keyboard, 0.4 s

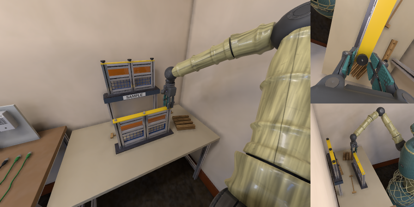R 96 396 669, -2 100 1, -49 -2 87, 40. Base. Head -31 30. Camera 679, 0 50 87, 100 0 0

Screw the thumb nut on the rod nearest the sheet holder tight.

> q45
